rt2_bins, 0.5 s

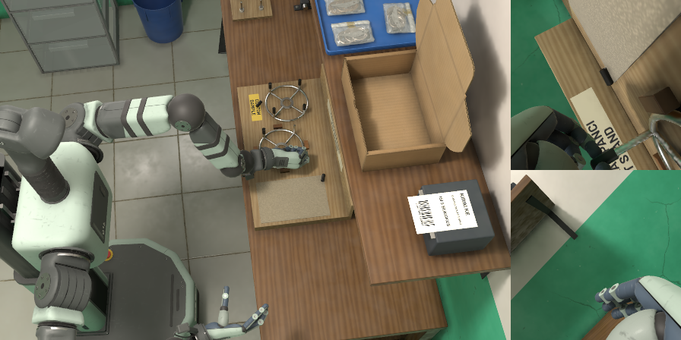R 475 -232 247, 45 89 10, 89 -44 -11, 81, tips 13 -10 103, 18 89 104, 3 90 105, -11 90 102. L 645 249 85, 53 75 -41, -83 55 -8, 1, tips 15 -30 91, 15 -49 92, 6 -37 59, -8 -34 53. Base. Camera 525 -617 1634, -1 46 -89, 100 -4 -3

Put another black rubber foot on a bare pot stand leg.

0 128 128 128 128 128 128 0 128 128 128 128 128 128 128 128 128 128 128 128 128 128 121 118 134 128 234 128 133 129 127 123 129 128 128 127 128 128 128 128 128 128
